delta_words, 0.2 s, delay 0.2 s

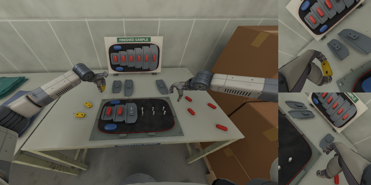R 242 451 437, 0 100 0, -32 0 95, 66, tips 15 6 125, 24 87 126, 6 87 126, -10 40 66, -21 39 59. L -272 450 517, 0 100 0, 2 0 -100, 55, tips 15 -12 124, 24 -81 125, 6 -82 125, -10 -41 57, -22 -41 52. Base. Head -4 44. Camera 539, 0 69 72, 100 0 0

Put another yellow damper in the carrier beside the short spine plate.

R right 102 down 5 away 31 ccw 6 close 1t500500500i500500500m500500500r500500500l500500500 L right 91 near 53 ccw 1 close 15t501484498i500507499m500507499r499499499l500500500 B500500500 E501500
